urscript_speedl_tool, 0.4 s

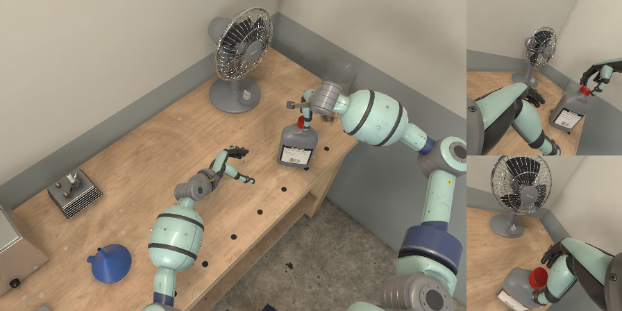R 230 810 686, 0 100 -1, 11 1 99, 55, tips 15 12 124, 24 82 126, 6 81 125, -10 40 66. L 54 877 557, 84 52 16, 18 0 -98, 86, tips 15 3 124, 21 -97 125, 4 -98 125, -12 -98 122. Camera 1043, 1 83 56, 100 -1 0

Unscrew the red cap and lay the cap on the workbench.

speedl(in_tool([-0.002, 0.000, 0.026, 0.00, 0.00, 0.00]), a=5) # right
rq_move(118) # right
set_thumb([0.000, 0.000, 0.000]) # right
set_index([0.000, 0.000, 0.000]) # right
set_middle([0.000, -0.002, 0.000]) # right
set_ring([0.000, 0.000, 0.003]) # right
speedl(in_tool([0.000, 0.000, 0.000, 0.00, 0.00, 0.00]), a=5) # left
rq_move(28) # left
set_thumb([0.000, 0.000, 0.000]) # left
set_index([0.000, 0.000, 0.000]) # left
set_middle([0.000, 0.000, 0.000]) # left
set_ring([0.000, 0.000, 0.000]) # left
